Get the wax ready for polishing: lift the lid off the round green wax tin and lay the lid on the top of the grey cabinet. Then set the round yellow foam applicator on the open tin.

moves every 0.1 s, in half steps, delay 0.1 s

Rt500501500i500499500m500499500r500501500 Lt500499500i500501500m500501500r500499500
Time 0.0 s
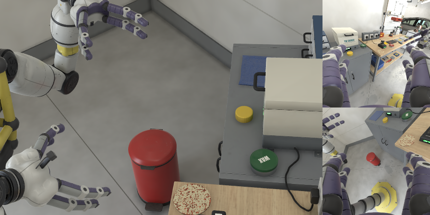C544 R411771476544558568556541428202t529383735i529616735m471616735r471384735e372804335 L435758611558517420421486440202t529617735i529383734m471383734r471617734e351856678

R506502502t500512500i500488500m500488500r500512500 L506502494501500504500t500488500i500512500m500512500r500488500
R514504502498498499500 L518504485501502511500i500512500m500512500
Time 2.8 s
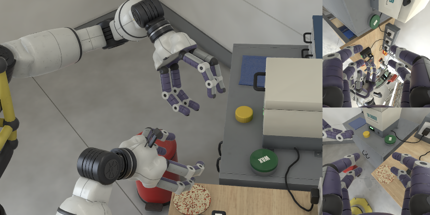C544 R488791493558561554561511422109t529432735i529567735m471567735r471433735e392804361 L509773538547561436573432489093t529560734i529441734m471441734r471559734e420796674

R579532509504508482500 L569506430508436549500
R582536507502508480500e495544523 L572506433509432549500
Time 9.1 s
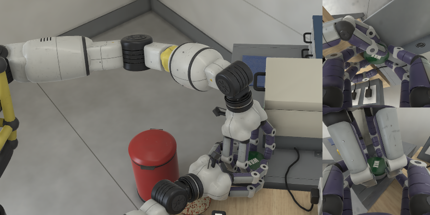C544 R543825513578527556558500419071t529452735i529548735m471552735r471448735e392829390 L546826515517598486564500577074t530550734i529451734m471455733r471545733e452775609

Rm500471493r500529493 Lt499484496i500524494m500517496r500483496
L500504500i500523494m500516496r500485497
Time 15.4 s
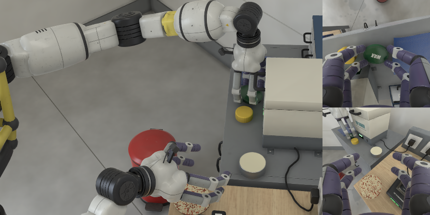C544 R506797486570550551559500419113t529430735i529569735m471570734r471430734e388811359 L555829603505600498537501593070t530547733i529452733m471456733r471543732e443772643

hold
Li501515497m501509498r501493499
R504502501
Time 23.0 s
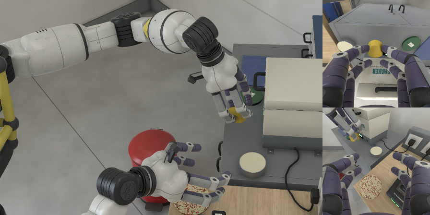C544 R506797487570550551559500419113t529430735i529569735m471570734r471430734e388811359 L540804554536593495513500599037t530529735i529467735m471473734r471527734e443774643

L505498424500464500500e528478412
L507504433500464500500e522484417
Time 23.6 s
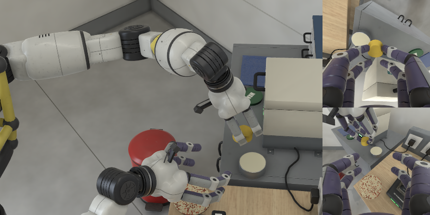C544 R506797487570550551559500419113t529430735i529569735m471570734r471430734e388811359 L542804532534594509475500597037t530529735i529467735m471473734r471527734e452769614

L524550432502474494500
L523552448502486494500
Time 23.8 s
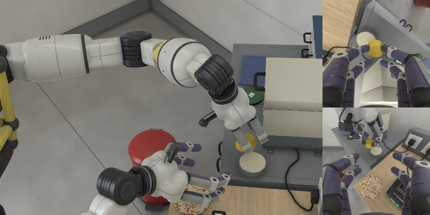C544 R506797487570550551559500419113t529430735i529569735m471570734r471430734e388811359 L544808525532594513463500593037t530529735i529467735m471473734r471527734e453769604

L517544468501496496500
L511526487
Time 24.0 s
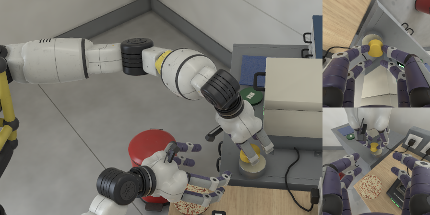C544 R506797486570550551559500419113t529430735i529569735m471570734r471430734e388811359 L547814519532593517457499590037t530529735i529467735m471473734r471527734e454770596

L506516494
L505508497
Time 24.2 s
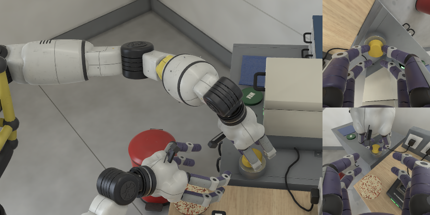C544 R506797487570550551559500419113t529430735i529569735m471570734r471430734e388811359 L548817517532593517456498590037t530529735i529467735m471473734r471527734e453771593

L502504501
hold
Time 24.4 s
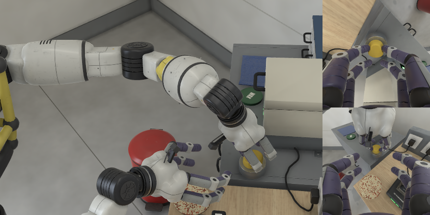C544 R506797487570550551559500419113t529430735i529569735m471570734r471430734e388811359 L548818517533593517456499590037t530529735i529467735m471473734r471527734e453772593

hold
Li500504499
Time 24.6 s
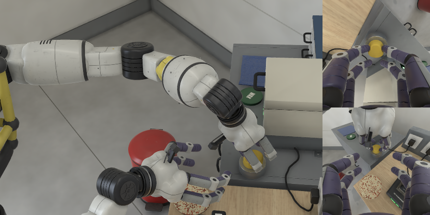C544 R506797487570550551559500419113t529430735i529569735m471570734r471430734e388811359 L548817517533593517457499590037t530529735i529467735m471473734r471527734e453772594

Lt500502500i500499499m500494501r500506501
Lt500512500i500491499m500485501r500515501
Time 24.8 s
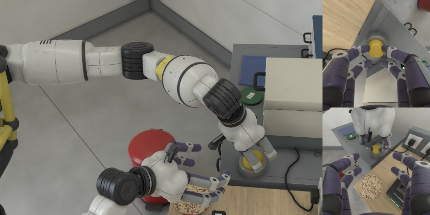C544 R506797487570550551559500419113t529430735i529569735m471570734r471430734e388811359 L548818517533593516457499590037t530529735i529467735m471473734r471527734e453772594

Lt500518499i500486499m500480500r500520500
Lt500516499i500488499m500483500r500517500
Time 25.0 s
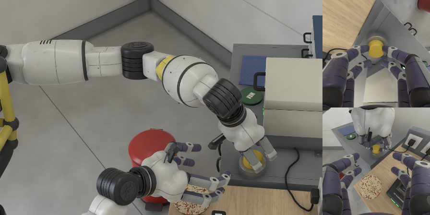C544 R506797487570550551559500419113t529430735i529569735m471570734r471430734e388811359 L548818517533593516457499590046t530534735i529463735m471468735r471532735e453772594

Li500491500
Lt500503500i500497500r500504500
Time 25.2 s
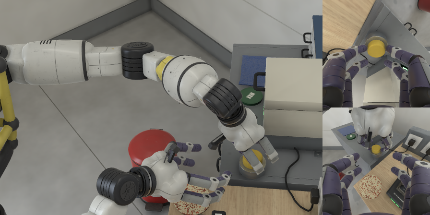C544 R506797487570550551559500419113t529430735i529569735m471570734r471430734e388811359 L548818517533593516457499590067t530547734i529454735m471455735r471545735e453772594

hold
Lt500501500i500498500m500497500r500502500
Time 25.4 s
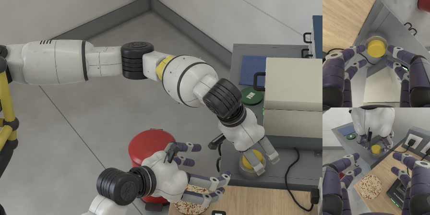C544 R506797487570550551559500419113t529430735i529569735m471570734r471430734e388811359 L548818517533593516457499590073t530550734i529451735m471452735r471549735e453772594

L497494501
L495482503m500498500
L486458512500502500500
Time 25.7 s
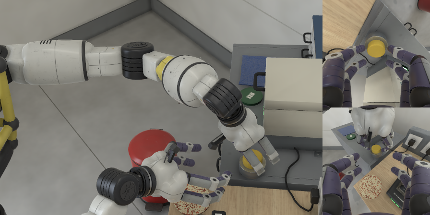C544 R506797487570550551559500419113t529430735i529569735m471570734r471430734e388811359 L548817517533593516457499590075t530550734i529450735m471450735r471550735e453772594

L475436526500504500500
L464424539498510499500
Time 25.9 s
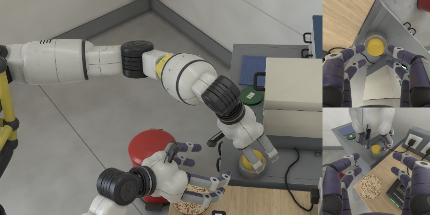C544 R506797487570550551559500419113t529430735i529569735m471570734r471430734e388811359 L547814518533593516457499590076t530551734i529449735m471449735r471550735e453771596

L459424550499516502500
L456430559499520502500
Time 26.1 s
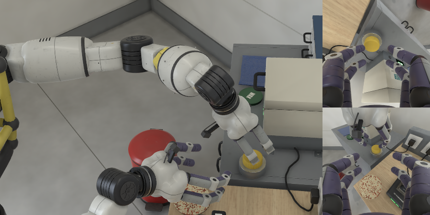C544 R506797487570550551559500419113t529430735i529569735m471570734r471430734e388811359 L543806521535592515460500592076t530551734i529449735m471449735r471550735e453768601

L453440561501520504500t500506500i500494500m500494500r500507500
L458450558501516504500t500512500i500488500m500488500r500513500
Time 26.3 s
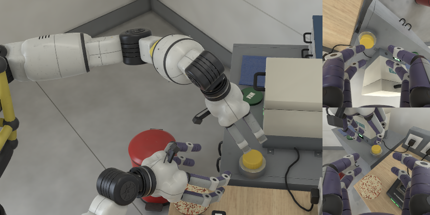C544 R506797487570550551559500419113t529430735i529569735m471570734r471430734e388811359 L540800525536592513465500594076t530551734i529449735m471449735r471550735e452767610

Re502498501 L466460548501512504500e491474556
Re502498501 L478474531501506504500r500507500e492466539
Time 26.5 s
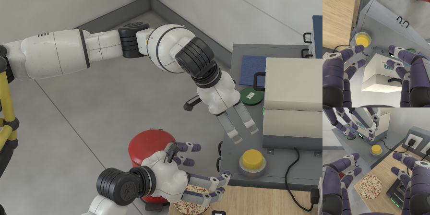C544 R506797487570550551559500419113t529430735i529569735m471570734r471430734e388811359 L534793533538592510473501596086t530556734i529444735m471445735r471556735e451766618

L485482520501502504500e494466525
L493492508
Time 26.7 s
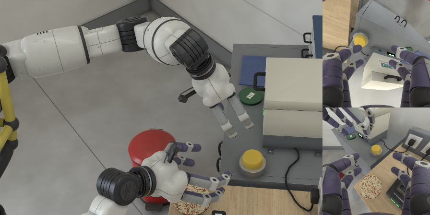C544 R506797487570550551559500419113t529430735i529569735m471570734r471430734e388811358 L531790536538592509476501597098t530562734i529438735m471438735r471562735e450763624

hold
hold
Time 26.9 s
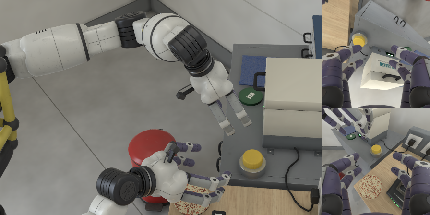C544 R506797487570550551559500419113t529430735i529569735m471570734r471430734e388811358 L530789537537592509477500597099t530562734i529438735m471438735r471562735e450761625

hold
hold
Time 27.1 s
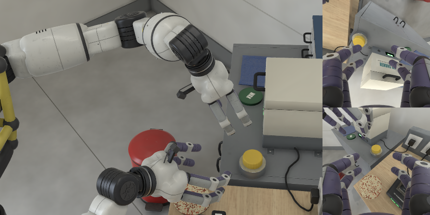C544 R506797487570550551559500419113t529430735i529569735m471570734r471430734e388811359 L531789537537593509476500597099t530562734i529438735m471438735r471562735e450760625

hold
hold
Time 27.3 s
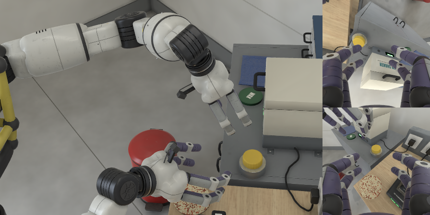C544 R506797487570550551559500419113t529430735i529569735m471570734r471430734e388811359 L530789537536593509476500597099t530562734i529438735m471438735r471562735e450760625

hold
hold
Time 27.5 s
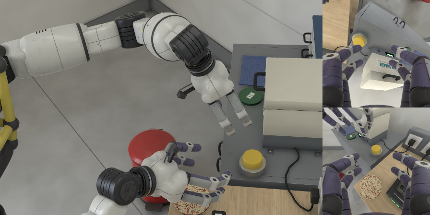C544 R506797487570550551559500419113t529430735i529569735m471570734r471430734e388811359 L530789537536593509476500597099t530562734i529438735m471438735r471562735e450760625

hold
hold
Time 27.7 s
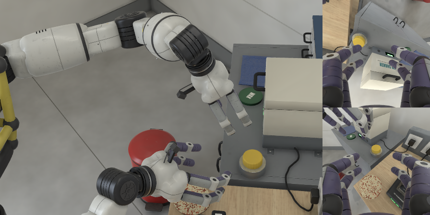C544 R506797487570550551559500419113t529430735i529569735m471570734r471430734e388811359 L530789537536593509476500597099t530562734i529438735m471438735r471562735e450760625

hold
hold
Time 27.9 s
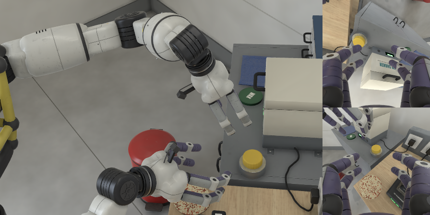C544 R506797487570550551559500419113t529430735i529569735m471570734r471430734e388811359 L530789537536593509476500597099t530562734i529438735m471438735r471562735e450760625

done
